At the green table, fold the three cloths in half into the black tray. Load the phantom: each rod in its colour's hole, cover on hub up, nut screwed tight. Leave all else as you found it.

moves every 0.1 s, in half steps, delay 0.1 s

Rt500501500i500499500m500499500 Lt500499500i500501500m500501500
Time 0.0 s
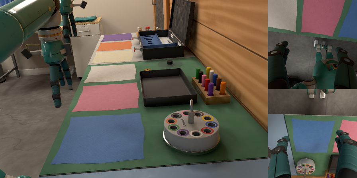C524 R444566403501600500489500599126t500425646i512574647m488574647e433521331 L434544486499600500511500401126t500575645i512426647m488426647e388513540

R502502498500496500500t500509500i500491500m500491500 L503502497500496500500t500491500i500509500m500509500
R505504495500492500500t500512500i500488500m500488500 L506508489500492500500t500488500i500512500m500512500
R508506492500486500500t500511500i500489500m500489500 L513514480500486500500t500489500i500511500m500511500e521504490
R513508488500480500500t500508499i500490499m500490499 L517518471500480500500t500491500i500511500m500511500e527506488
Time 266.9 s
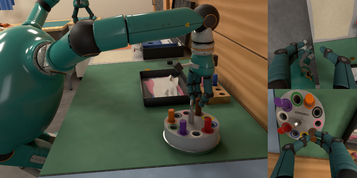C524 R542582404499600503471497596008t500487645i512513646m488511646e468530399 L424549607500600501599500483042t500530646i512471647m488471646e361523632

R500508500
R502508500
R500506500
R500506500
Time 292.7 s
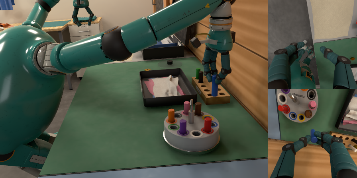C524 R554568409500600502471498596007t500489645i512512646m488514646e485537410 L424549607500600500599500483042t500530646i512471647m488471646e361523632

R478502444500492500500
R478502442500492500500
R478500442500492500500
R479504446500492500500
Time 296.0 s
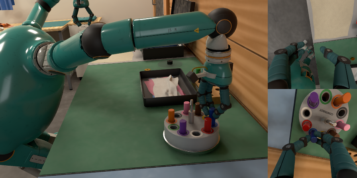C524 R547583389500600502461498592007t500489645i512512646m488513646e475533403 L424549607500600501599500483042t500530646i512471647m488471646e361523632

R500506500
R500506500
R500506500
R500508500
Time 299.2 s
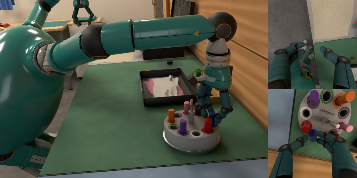C524 R547584389500600502461498592022t500480646i512519646m488519647e475533403 L424549607500600501599500483042t500530646i512471647m488471646e361523632

R498470500
R500462500
R502452500
R501448504
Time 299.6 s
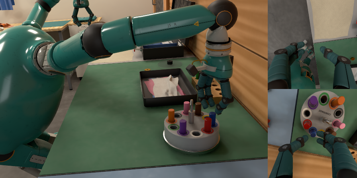C524 R547575389500600502461498592022t500480646i512519646m488519646e477533404 L424549607500600501599500483042t500530646i512471647m488471646e361523632

R503456525500504502500
R508468547500508502500
R512484568500508500500
R513496581500510500500
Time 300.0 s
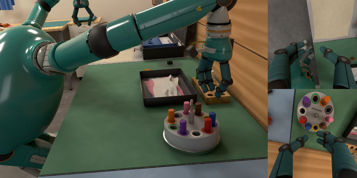C524 R549568398500600502466498594022t500480646i512519646m488519646e479533406 L424549607500600501599500483042t500530646i512471647m488471646e361523632

R514502585500512502500
R514504585500510502500
R514504583500510500500
R514502583500512500500
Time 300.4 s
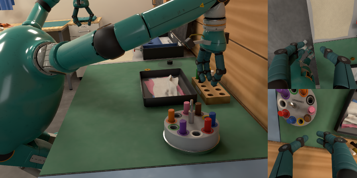C524 R552568417500600501474499596022t500480646i512519646m488519646e483535409 L424549607500600501599500483042t500530646i512471647m488471646e361523632

R514500585500512500500
R514502585500510500500
R513504583500510500500
R513504583500510500500
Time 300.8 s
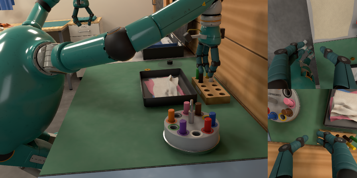C524 R555569436500600501482499598022t500480646i512519646m488519646e490539415 L424549607500600501599500483042t500530646i512471647m488471646e361523632

R513506581500510500500
R512508576500510500500
R513510570500508500500
R512514566500506500500
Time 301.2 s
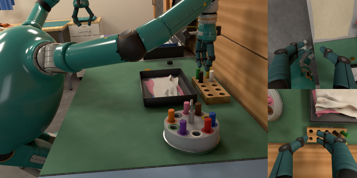C524 R558570453500600500489500599022t500480646i512519646m488519646e497543424 L424549607500600501599500483042t500530646i512471647m488471646e361523632

R510516566500504500500
R511516564500504500500e520508539
R511516564500504500500e520504541
R511516564500506500500
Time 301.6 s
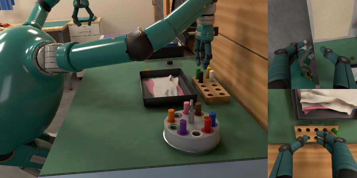C524 R561574467500600500492500600022t500480646i512519646m488519646e502545433 L424549607500600501599500483042t500530646i512471647m488471646e361523632

R509518559500506500500
R509522553500504500500
R505524532
R501524513
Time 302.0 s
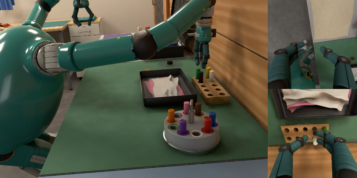C524 R563578478500600500496500600022t500480646i512519646m488519646e504547440 L424549607500600501599500483042t500530646i512471647m488471646e361523632

R500518502502500500500
R500512500
R500508498
hold
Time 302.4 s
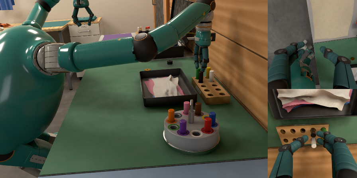C524 R563581478499600500496500600022t500480646i512519646m488519646e505549440 L424549607500600501599500483042t500530646i512471647m488471646e361523632

R500500500
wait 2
R500502500
R502506500
R502510500498500500500
R502514500
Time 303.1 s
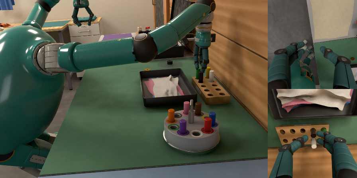C524 R563582478500600500496500600022t500480646i512519646m488519646e505549440 L424549607500600501599500483042t500530646i512471647m488471646e361523632

R500518500
R500518500
R500516500
R500514500
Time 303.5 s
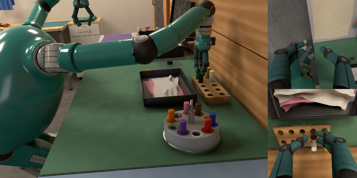C524 R563586478500600500496500600022t500480646i512519646m488519646e505551439 L424549607500600501599500483042t500530646i512471647m488471646e361523632

R500512500
R500508500
hold
hold
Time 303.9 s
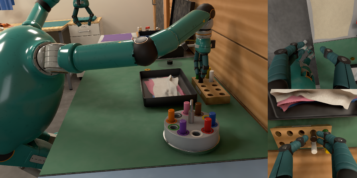C524 R563588478500600500496500600022t500480646i512519646m488519646e504551439 L424549607500600501599500483042t500530646i512471647m488471646e361523632

hold
Rt500505500i500496500m500495500
hold
Rt500505500i500496500m500495500
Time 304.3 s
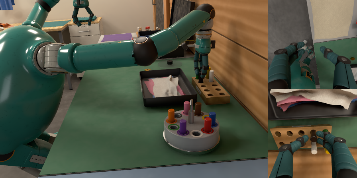C524 R563588478500600500496500600019t500482646i512518646m488518647e504552439 L424549607500600501599500483042t500530646i512471647m488471646e361523632

Rt500505500i500496500m500495500
Rt500505500i500496500m500495500
Rt500503500i500496500m500495500
Rt500503498i500499499m500498499
Rt500508496i500495498m500495497
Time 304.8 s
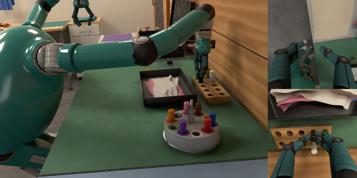C524 R563588478500600500496500600010t500486646i512514647m488513647e504551439 L424549607500600501599500483042t500530646i512471647m488471646e361523632

Rt500513494i500492496m500492496
Rt500513494i500490496m500490496
hold
hold
